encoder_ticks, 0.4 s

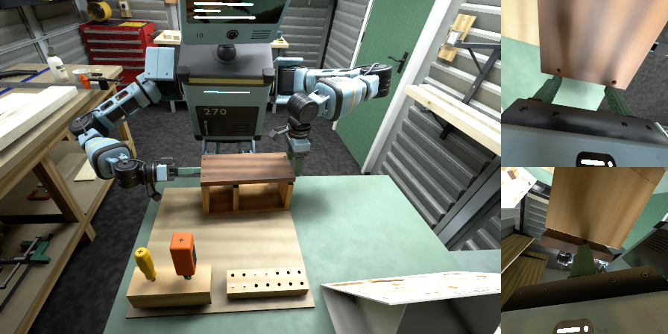R joints 78 54 -64 106 -30 53 59, 435 -97 956, -17 98 -10, -81 -19 -55, 0. L joints 141 51 -108 123 -78 84 -18, 421 225 966, -1 3 -100, -100 -5 1, 80. Torso joints 394. Base. Camera 1045 13 1461, -78 8 -63, 7 100 4
2932,2665,1322,3256,1712,2651,2721,0,3656,2625,815,3442,1163,3007,1840,80,394,0,0,2048

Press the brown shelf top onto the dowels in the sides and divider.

2926,2650,1315,3264,1704,2636,2719,0,3646,2623,818,3455,1157,2984,1845,80,394,0,0,2048
